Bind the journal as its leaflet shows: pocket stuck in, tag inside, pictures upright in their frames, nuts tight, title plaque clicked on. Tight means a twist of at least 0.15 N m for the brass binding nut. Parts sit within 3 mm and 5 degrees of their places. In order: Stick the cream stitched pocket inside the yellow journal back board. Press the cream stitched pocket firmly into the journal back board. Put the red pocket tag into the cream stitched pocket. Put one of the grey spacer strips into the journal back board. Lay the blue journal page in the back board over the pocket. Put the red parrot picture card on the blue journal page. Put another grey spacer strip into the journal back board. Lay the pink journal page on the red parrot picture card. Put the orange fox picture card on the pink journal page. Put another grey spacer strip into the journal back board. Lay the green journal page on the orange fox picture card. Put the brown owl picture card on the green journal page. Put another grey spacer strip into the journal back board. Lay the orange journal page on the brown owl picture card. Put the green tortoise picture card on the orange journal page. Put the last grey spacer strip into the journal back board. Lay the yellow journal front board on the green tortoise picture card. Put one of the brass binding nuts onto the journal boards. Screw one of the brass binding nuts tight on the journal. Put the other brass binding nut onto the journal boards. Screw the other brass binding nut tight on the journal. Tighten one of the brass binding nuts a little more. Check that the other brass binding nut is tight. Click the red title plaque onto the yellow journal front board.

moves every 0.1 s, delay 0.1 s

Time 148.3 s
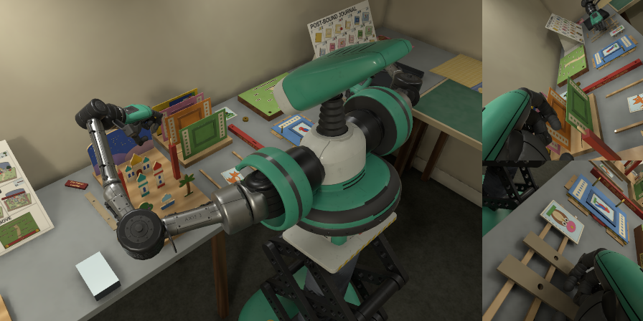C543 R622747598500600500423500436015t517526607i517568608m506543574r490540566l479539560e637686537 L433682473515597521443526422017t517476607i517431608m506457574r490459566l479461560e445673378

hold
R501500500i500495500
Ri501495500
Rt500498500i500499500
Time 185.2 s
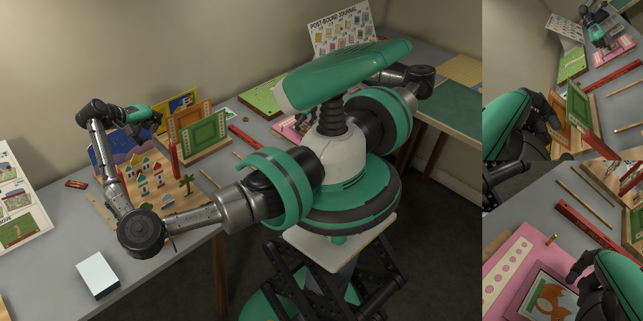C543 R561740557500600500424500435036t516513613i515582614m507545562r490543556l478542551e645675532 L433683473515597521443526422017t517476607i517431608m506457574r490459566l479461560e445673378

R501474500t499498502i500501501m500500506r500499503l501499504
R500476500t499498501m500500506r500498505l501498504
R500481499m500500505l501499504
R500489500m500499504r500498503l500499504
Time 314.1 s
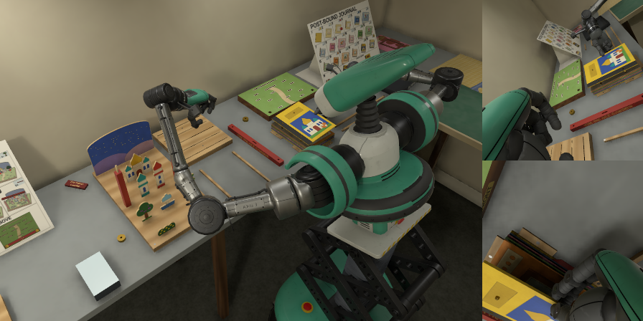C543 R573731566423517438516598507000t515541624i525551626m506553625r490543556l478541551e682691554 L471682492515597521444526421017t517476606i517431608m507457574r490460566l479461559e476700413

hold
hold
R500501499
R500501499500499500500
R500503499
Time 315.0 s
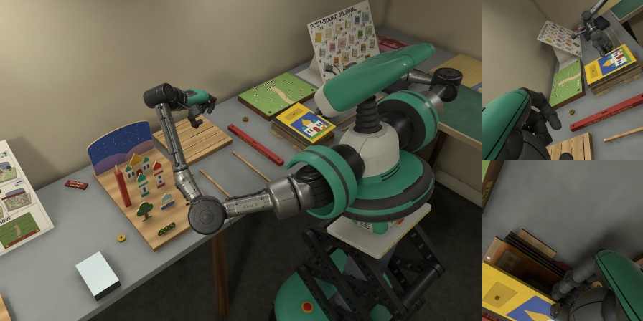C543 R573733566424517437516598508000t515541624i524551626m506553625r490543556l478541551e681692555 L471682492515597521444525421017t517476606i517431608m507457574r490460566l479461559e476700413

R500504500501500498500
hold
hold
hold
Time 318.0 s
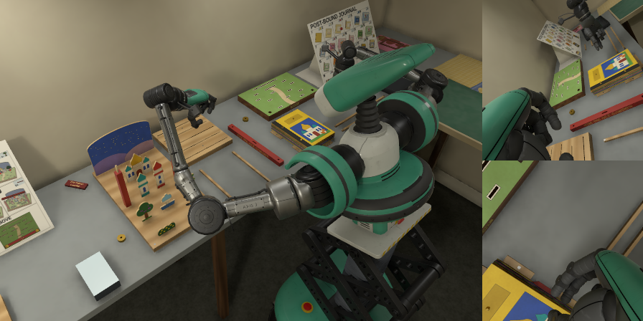C543 R579722571442567453551574543014t515532624i524561625m506561625r490541566l478539559e672698562 L471682492515597521444526421017t517476606i517431608m507457574r490460566l479461559e476700413

Rt499467501i497534501m499480466
Rt500463498i494535496m500487458
Rt501472496i495523495m501497468
Ri495511497m501502484
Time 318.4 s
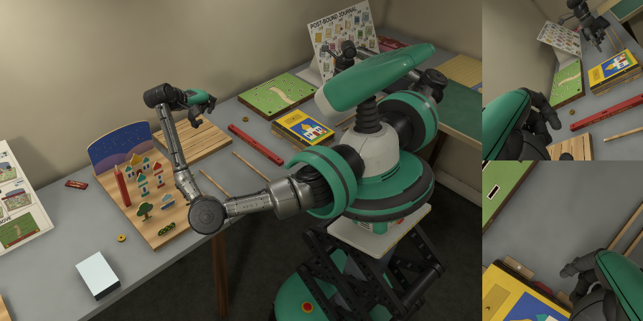C543 R579723571442567453551574543058t514497625i520599626m505541584r490541566l478539559e672698562 L471682492515597521444526421017t517476606i517431608m507457574r490460566l479461559e476700413

Rm500502494
R501499500
Rt500502501i499498501m500500499
R499500500500498500500t500508501i499494501
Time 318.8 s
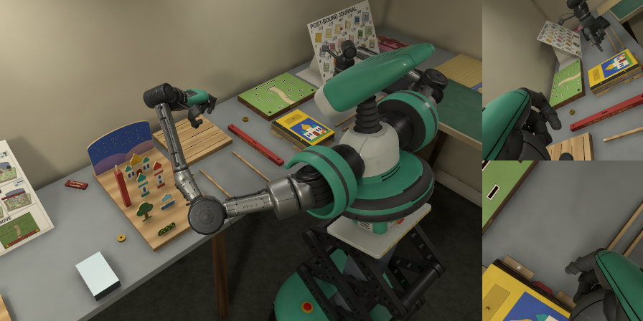C543 R579722571442567453551574543071t515488623i516604624m506544574r490541566l478539559e672698562 L471682492515597521444526421017t517476606i517431608m507457574r490460566l479461559e476700413

R496501500501496500500t500511501i499488501
R490501501503492501500t500513501i500487497
R484502501506486503500i500489493
R476504502509480504500i500489486
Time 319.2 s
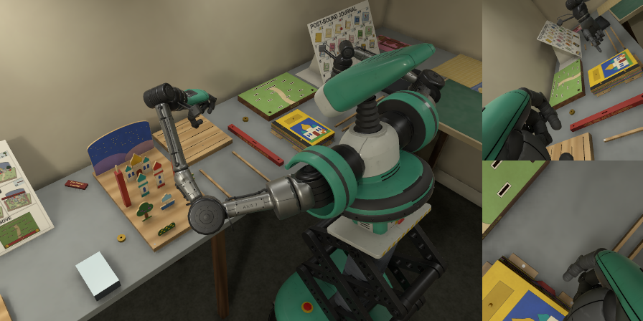C543 R577723571446568450547574549050t515501626i515589624m506543574r490541566l478539559e670699563 L471682492515597521444525421017t517476606i517431608m507457574r490460566l479461559e476700413

R471504502510476505500t500501497i501489485
R468504502511474506500t500505493i501490490
R468505502512473506500t500510486i500497496e474509509
R468505502512472506500t500511484i500497499e474507508
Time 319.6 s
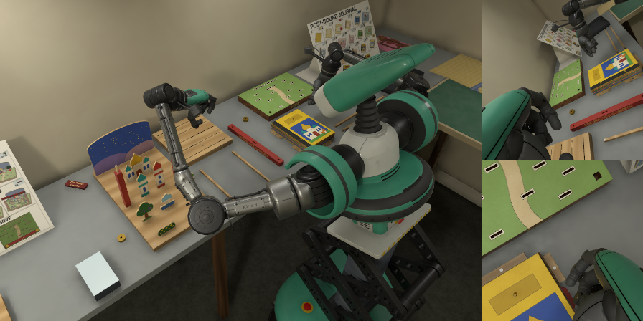C543 R566725572459572444521567571037t516507621i516575608m506543574r490541566l478539559e659705567 L471682492515597521444525421017t517476606i517431608m507457574r490460566l479461559e476700413

R468504501512472506500t500510488
R468505501512473506500t500500502i501496499
R468505501512473506500t500506502i501490497m500500498r500500498l501500499
R467504501512473506500t501502498i500501500m501500500r500499500l500500501
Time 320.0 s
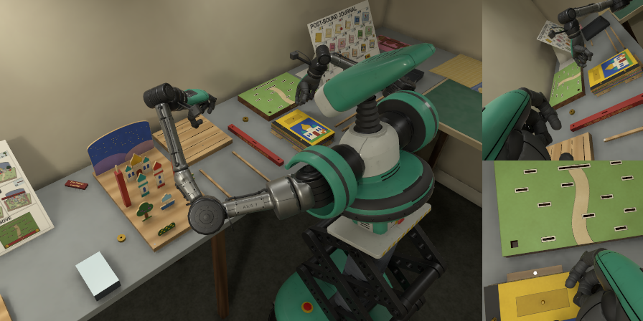C543 R553727573476579443486555582026t516516611i517572607m506543574r490541566l478539559e649708570 L471682492515597521444525421017t517476606i517431608m507457574r490460566l479461559e476700413

R467504501512472506500t501508493i501497499m500500499r500500498l500500499
R468505500512472506500t501512493i501493498m500500497r500500497l500500497
R469505500512473506500t500499499i499503501m500500501r500500501l500500501
R469505500512473506500m500500502l500500502
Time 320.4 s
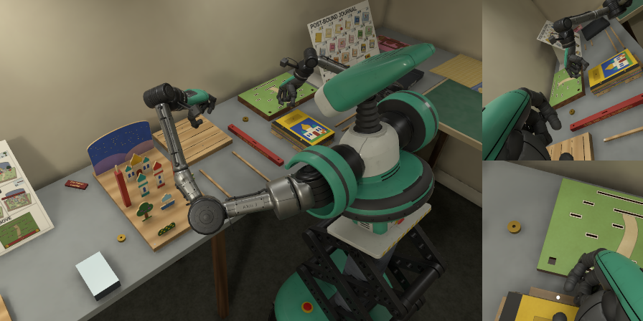C543 R541730573491587451450539577012t517527604i518565605m506543572r490540563l478539557e638710572 L471682492515597521444525421017t517476606i517431608m507457574r490460566l479461559e476700413

R468505500512473506500r500500502l500500502
R468504500511472507500
R468505500511472507500
R469505500512472506500e478499499
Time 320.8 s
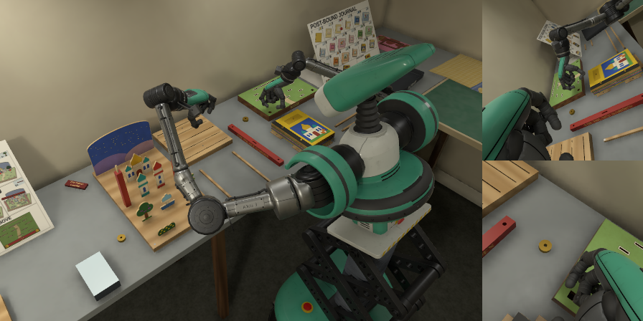C543 R528732574501593464421523557023t517521606i516573607m506543574r490540566l478539559e628712571 L471682492515597521444525421017t517476606i517431608m507457574r490460566l479461559e476700413

R469505500512473506500e478498498
R469504500512473507500
R469505500511472507500
R470505500511472506500
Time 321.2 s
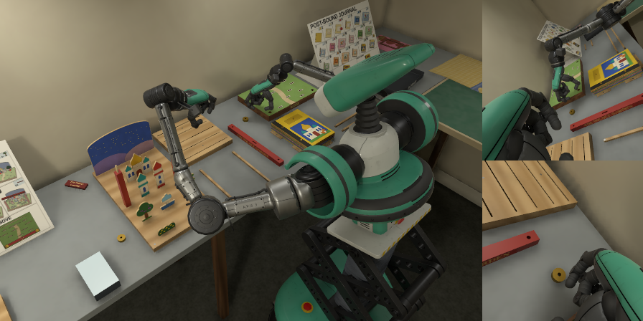C543 R516734575505598481404509525023t517520606i516573607m506543574r490540566l478539559e618711570 L471682492515597521444525421017t517476606i517431608m507457574r490460566l479461559e476700413

R472505499511473506500
R476505499510477505500
R481504500508482505500
R487502500505489503500
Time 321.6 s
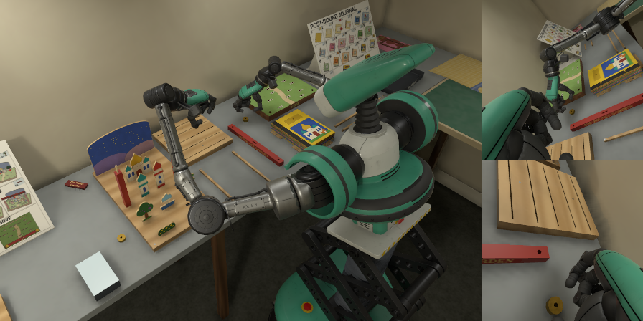C543 R505737575502600496400502490023t517520606i516573607m506543574r490540566l478539559e608711568 L471683492515597521444525421017t517476606i517431608m507457574r490460566l479461559e476700413

R494500500503494502500
R498499500
hold
hold
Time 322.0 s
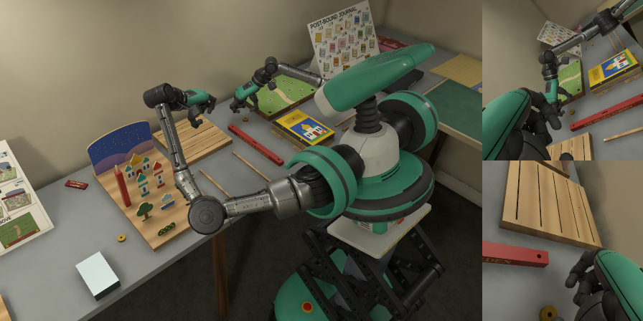C543 R502737575500600500402500482023t517520606i516573607m506543574r490540566l478539559e604711567 L471682492515597521444526421017t517476606i517431608m507457574r490460566l479461559e476700413

hold
R501506502
R501512504
R502520505
R501523504
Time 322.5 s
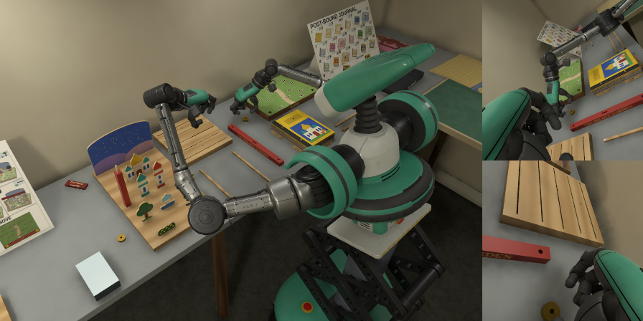C543 R502740576500600500402500483023t517520606i516573607m506543574r490540566l478539559e605712566 L471682492515597521444526421017t517476606i517431608m507457574r490460566l479461559e476700413

R501522502
R500517500
R500510500
R500506500
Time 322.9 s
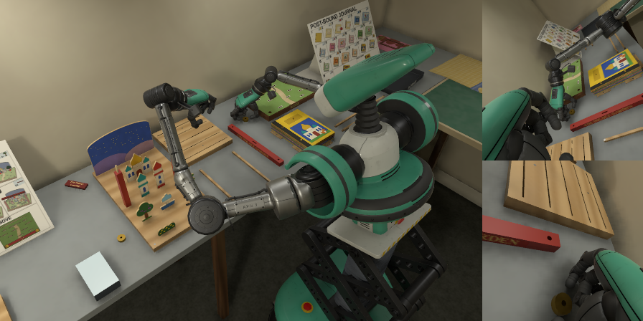C543 R502748577500600500402500483023t517520606i516573607m506543574r490540566l478539559e606715566 L471682492515597521444526421017t517476606i517431608m507457574r490460566l479461559e476700413

hold
hold
R501503500t500503500i500498501
Rt501508500i501493501
Rt501512500i501489501
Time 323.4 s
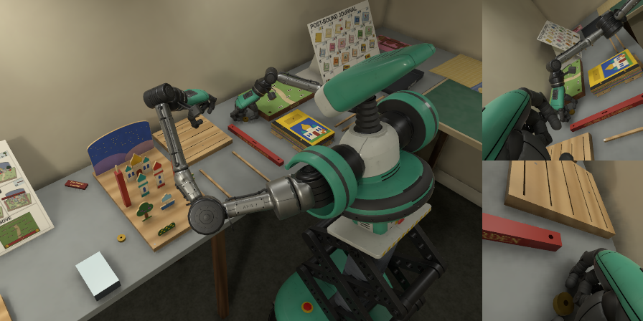C543 R502749577499600500402499483021t517522606i517572607m506543574r490540566l478539559e606716565 L471682492515597521444526421017t517476606i517431608m507457574r490460566l479461559e476700413

Ri501489501
Rt500507500i501491501
Rt499495500i500499500
Rt500498498i501497498m500500498r500500498l501500498
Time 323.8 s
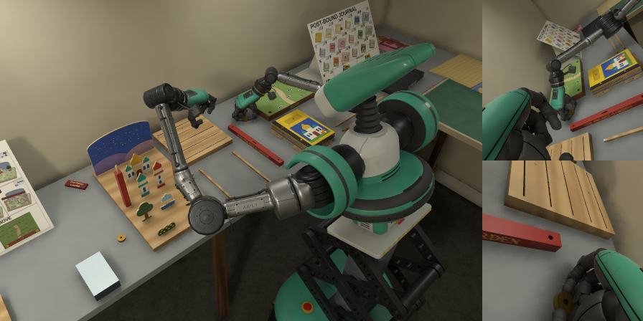C543 R502748577499600500402499483009t517529607i518564608m506543574r490540566l478539559e606716565 L471682492515597521444526421017t517476606i517431608m507457574r490460566l479461559e476700413

R501505500t500502497i501495496m500500497r500500497
Rt501504498i501495498m500500497l501500497
Rt501507499i501493499m500500497r500500497
Rm500500497r500500497l501500498
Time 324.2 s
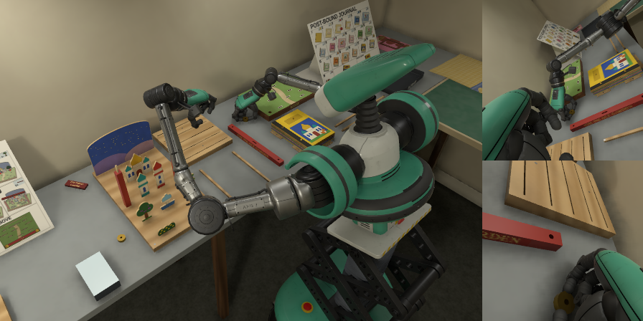C543 R502749577499600500402499483010t518528605i518563606m506543571r490540563l479539557e606716565 L471682492515597521444526421017t517476606i517431608m507457574r490460566l479461559e476700413

Rt500505498i501492498m500500497r500500497l500500498
Rm500500497r500500497l500500498
hold
Rm500500497r500501497l500501498
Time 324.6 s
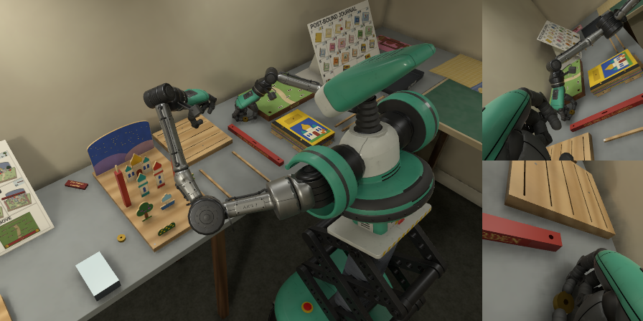C543 R502749577499600500402499483009t518529606i518563607m506544567r491540560l479539554e606716565 L471682492515597521444526421017t517476606i517431608m507457574r490460566l479461559e476700413

hold
R500502500m500500497l500501498
R501498500m500501498r499501499
R501492500500498499500
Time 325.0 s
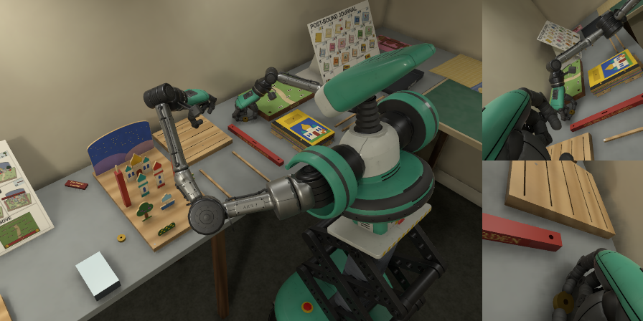C543 R502749577499600500402499483009t518529606i518563607m506544564r491541557l479541552e606716565 L471682492515597521444526421017t517476606i517431608m507457574r490460566l479461559e476700413

R503483498500494500500e500490504
R506476496500489500500m500501499r500501499l500501499
R511474493500482500500
R513474491500476500500
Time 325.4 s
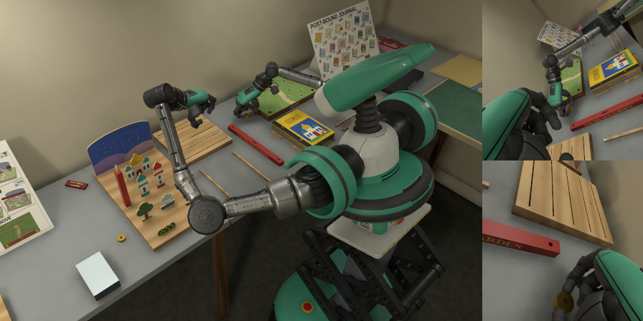C543 R504742576500600500404500472010t518529606i518563608m506545563r490542556l478541551e606713567 L471682492515597521444526421017t517476606i517431608m507457574r490460566l479461559e476700413

R515475490500472500500
R516476489500470500500
R518478488499469499500
R520482487499468499500
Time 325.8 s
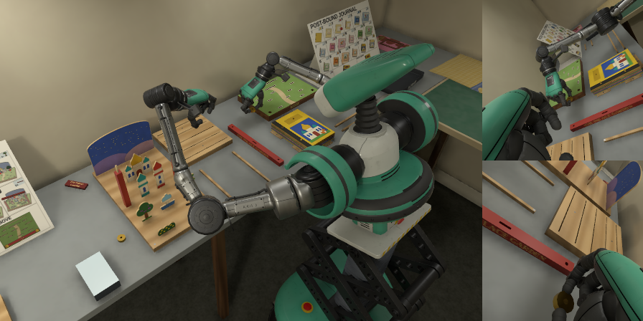C543 R510732572499600501422500438010t518529606i518563608m506545562r490542556l478542551e604709567 L471682492515597521444526421017t517476606i517431608m507457574r490460566l479461559e476700413

R522487485500468499500
R524493484500469500500
R525497483500469500500
R526500483499469499500e501498501
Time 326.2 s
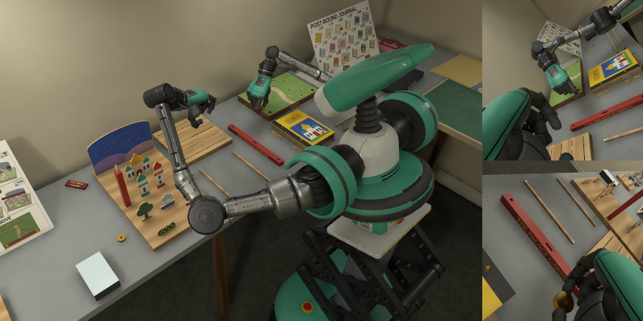C543 R519728566499600501456500410010t518529606i518563608m506545562r490542556l478542551e602706567 L471682492515597521444526421017t517476606i517431608m507457574r490460566l479461559e476700413

R526503483500469499500t499504498i502491496r500501500e504492503
R525507484500469499500e507487506
R524510484500469499500e507485506
R523514485499470499500e506487505
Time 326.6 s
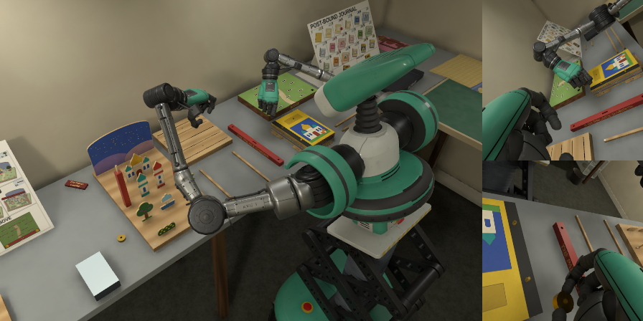C543 R529729559498600501498501400010t518529607i518563608m506545562r490543556l478542551e604704568 L471682492515597521444526421017t517476606i517431608m507457574r490460566l479461559e476700413

R521513486499473499500e505489503
R518512488500477499500e503490502
R513509492500483499500e502492502
R508505496500490499500e501493501
